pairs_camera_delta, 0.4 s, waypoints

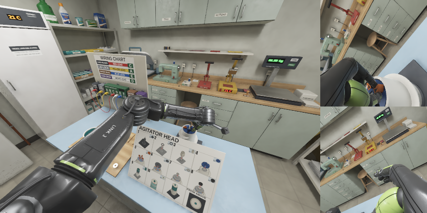R 504 75 215, -60 -5 80, 77 -30 56, 96, tips 15 -12 123, 21 106 124, 4 106 125, -13 107 122, -28 104 102. L 207 136 655, -27 70 66, -49 50 -72, 2, tips 15 -34 124, 16 -57 126, 6 -45 63, -10 -43 56, -22 -42 51. Base. Camera 649, 0 -85 -53

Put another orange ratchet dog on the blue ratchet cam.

R: rotation rx=+0.0 ry=+0.0 rz=-0.1 | L: position x=+0 y=+0 z=+0 grip=+9 thumb thumb_x=+0 thumb_y=+7 thumb_z=+0 index index_x=-1 index_y=-8 index_z=+0 middle middle_x=+0 middle_y=+1 middle_z=+1 ring ring_x=+0 ring_y=+0 ring_z=+1 little little_x=+0 little_y=+1 little_z=+2 | base forward=+0 left=+0 turn_left=+0.0
